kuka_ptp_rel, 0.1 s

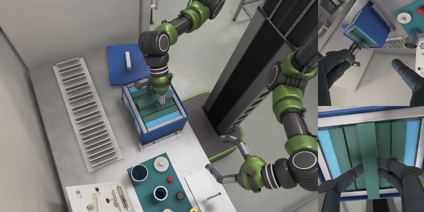R joints -27 4 103 33 -85 120, 450 27 1013, 4 -1 -100, -1 -100 1, 19, tips 0 -19 145, 12 17 146, -12 17 146. L joints 51 -9 122 45 -93 -157, 391 322 1123, 27 -78 -56, 77 52 -36, 74, tips 0 46 146, 12 -45 147, -12 -45 147. Torso joints 808. Base. Camera 692 403 1823, -26 -37 -89, -90 43 9

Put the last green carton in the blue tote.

R: PTP_REL {A1 0.00, A2 -0.06, A3 -0.13, A4 0.01, A5 0.16, A6 -0.11}
R: GRIP(4.9)
L: GRIP(74.9)
